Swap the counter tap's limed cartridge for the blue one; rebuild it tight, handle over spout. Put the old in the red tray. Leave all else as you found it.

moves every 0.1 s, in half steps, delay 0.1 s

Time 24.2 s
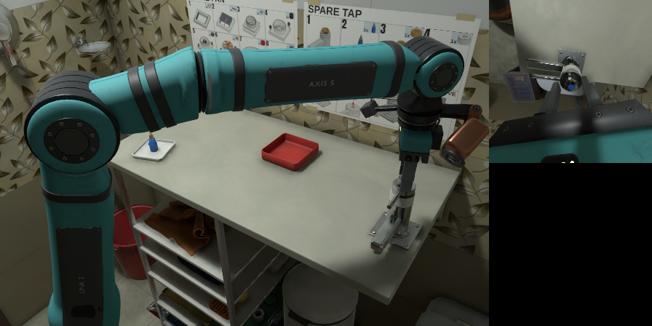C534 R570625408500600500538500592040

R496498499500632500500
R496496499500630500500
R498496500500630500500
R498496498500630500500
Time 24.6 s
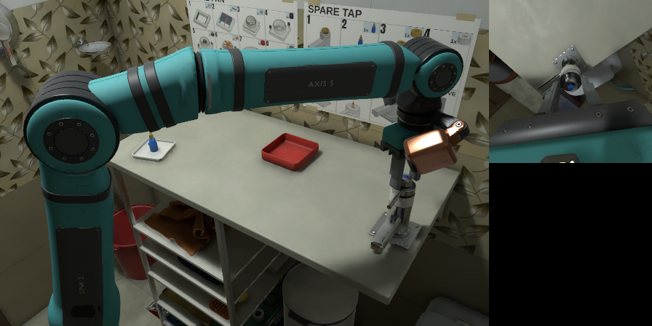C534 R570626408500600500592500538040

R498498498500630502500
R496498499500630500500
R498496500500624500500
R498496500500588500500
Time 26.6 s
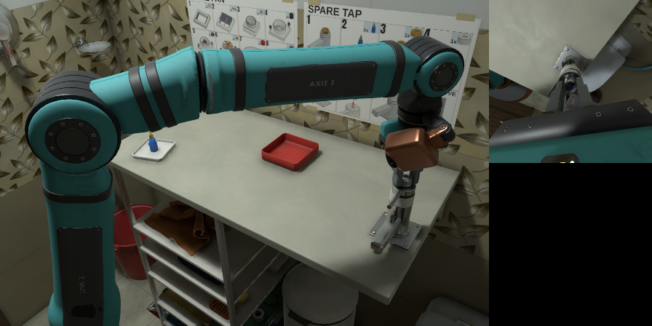C534 R570625408500600500597500524023

R496490497500364500500
R496490497500364500500
R496490497500366500500
R496490497500366500500
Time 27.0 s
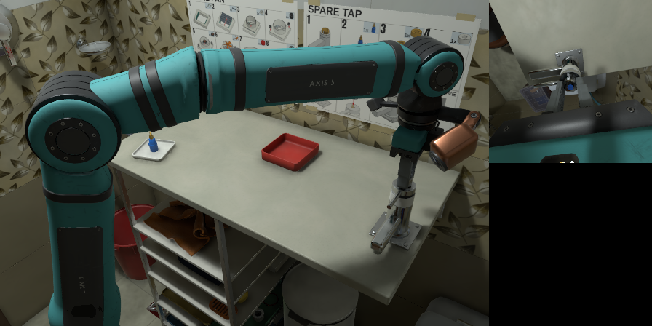C534 R570625408500600500549500587023

R496490497500366500500
R496490497502364500500
R496490497502364500500
R496490497500366500500
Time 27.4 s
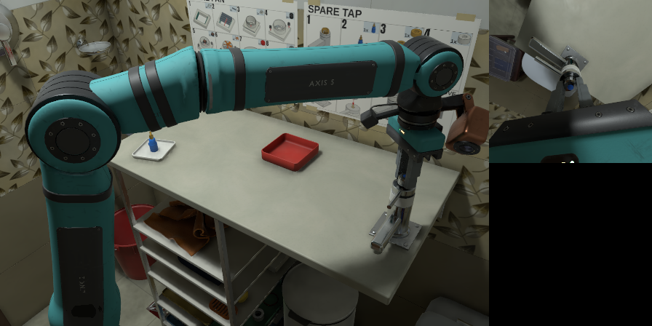C534 R570625408500600500470500595023

R496490497500366500500
R496490497500366500500
R496490497502364500500
R496490497500364500500
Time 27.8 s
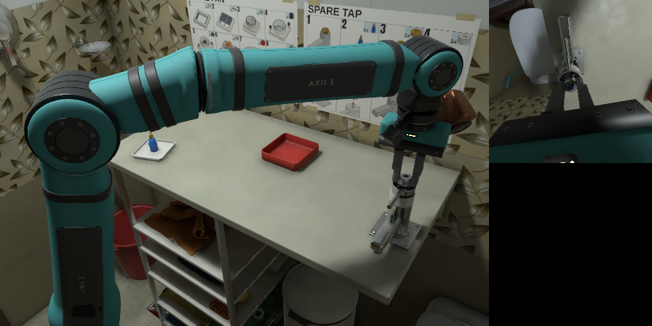C534 R570625408500600500410500544023

R496490497500366500500
R496490497500366500500
R496490497500366500500
R496490497500364500500
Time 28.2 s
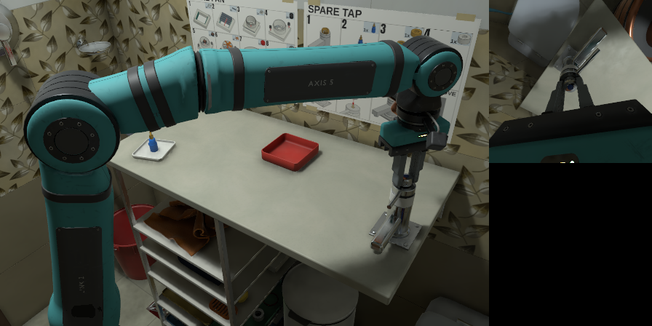C534 R570625408500600500406500465023

R496490497500380500500
R498492498500406500500
R498498500500440502500
R498498500500470500500
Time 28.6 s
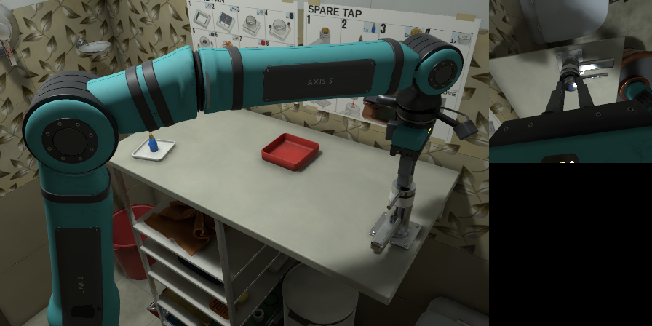C534 R570624408500600500449500414023

hold
R498498498500498500500
hold
hold
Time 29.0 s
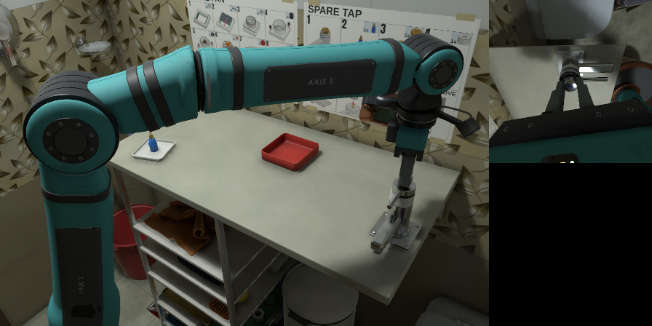C534 R570624408500600500456500410023

R498488500500506500500
R494478501500514500500
R481468507500524500500
R462466518500530500500
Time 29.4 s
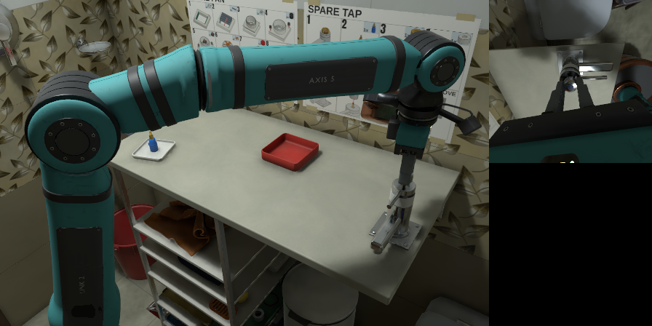C534 R570623408500600500452500412023

R433478533500534498500
R411494545500536498500
R393514555500536500500
R387522558500536500500
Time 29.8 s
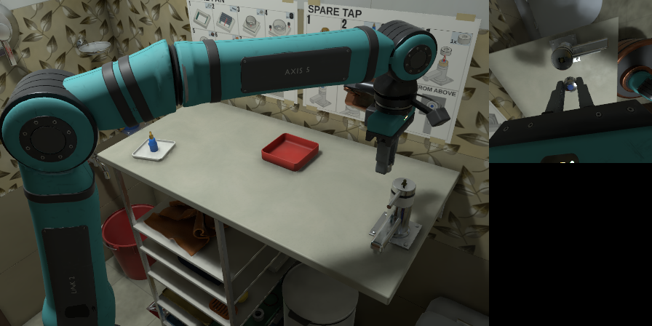C534 R558620414500600500435500424023

R384526559502536500500
R386528559502538500500
R389536556502538500500
R395550553502536500500
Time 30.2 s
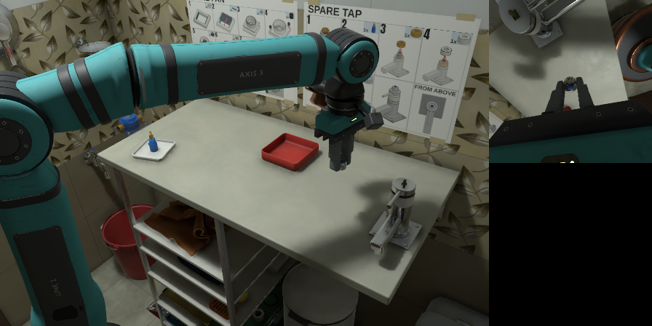C534 R539625425500600500420500440023

R411572545502536500500
R429592534502536500500
R455604523500536502500
R476604512500536502500
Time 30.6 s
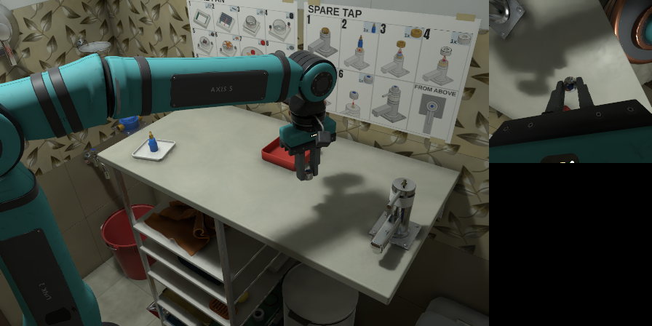C534 R524639433500600500409500459023

R489592504500530500500
R494576499502524500500
R496552497
R498530498
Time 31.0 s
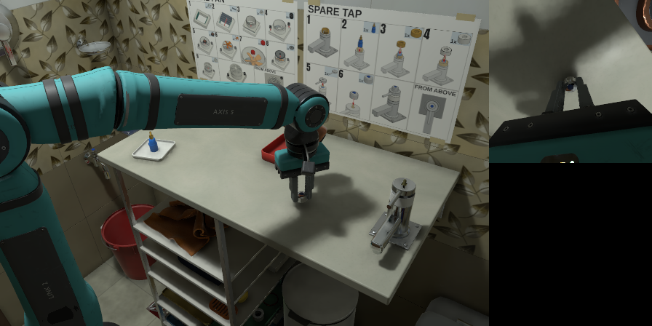C534 R522655434499600500403499476023

hold
R498502500500500498517
R498498500
hold
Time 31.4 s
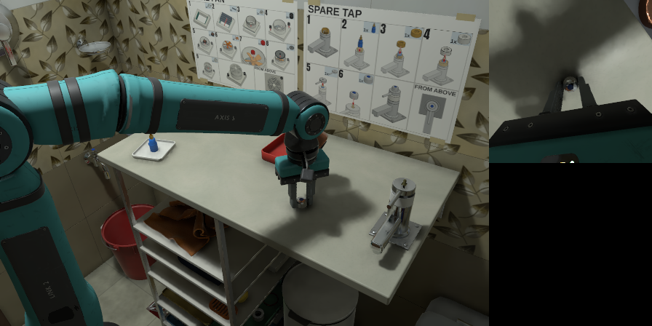C534 R523658434500600501403500477039

hold
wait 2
R498480500500508500500
R498458498500516500500
R498426498500528500500
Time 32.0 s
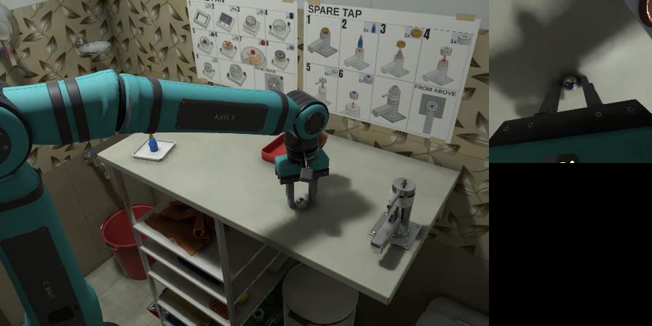C534 R523656434500600501402500479040

R501402496500534500520
R514384490500540500500
R532380481500542500500
R559394466500542500500
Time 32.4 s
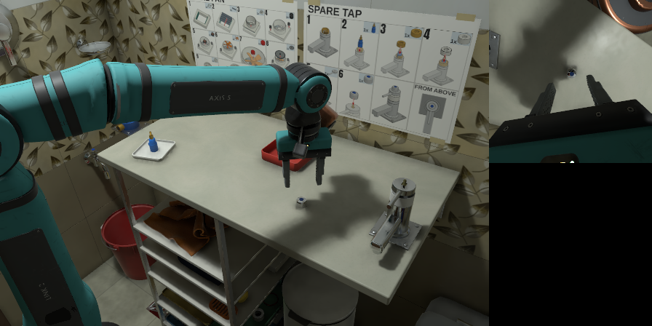C534 R524640433500600501400500500060

R583414453498542500500
R601438444498542500500
R612456438498542500500
R614466437500542500500
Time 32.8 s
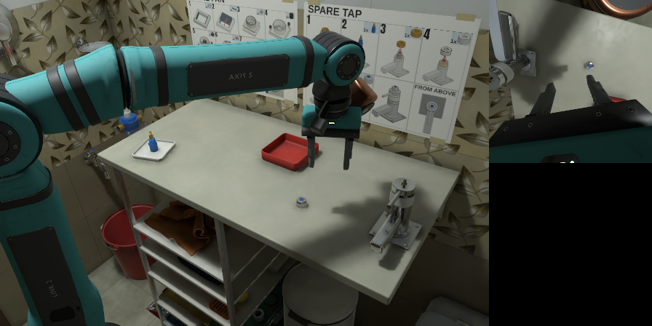C534 R538625425500600500403500525060

R615470435500542500500
R613474436500542500500
R606482439498540500500
R588502450498534500500
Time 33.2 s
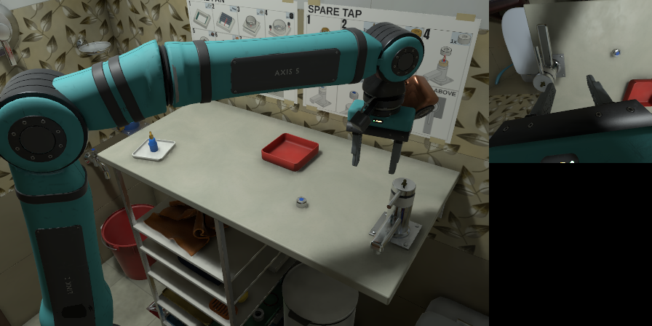C534 R559620414499600501413499549060

R565520463498526498500
R536536480500516498500
R514544490
R501538496
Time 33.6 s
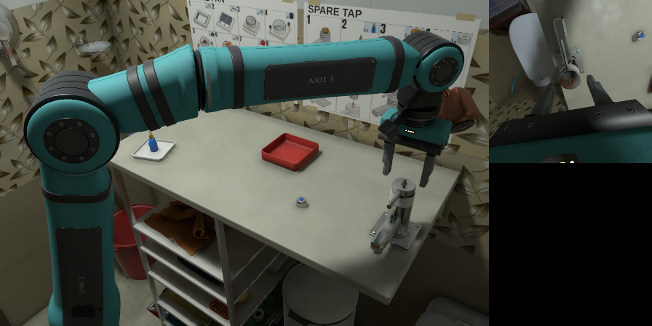C534 R570624408500600500421499562060

R498526500
R498512500
hold
hold
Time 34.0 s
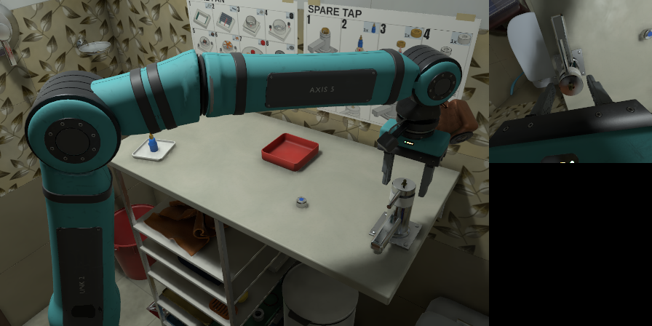C534 R570629408500600500421500562060

hold
R496496497500500500460
R496496497500500500460
R496496497500500500460
R498496500500500500490
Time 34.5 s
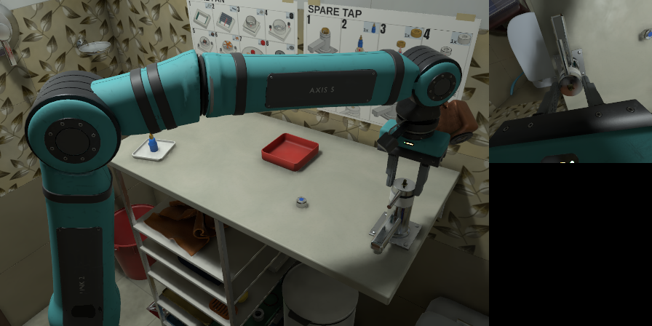C534 R570629408500600500421500562043

R498496500500500500490
R498496500500500500490
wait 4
R498488500
R498476500
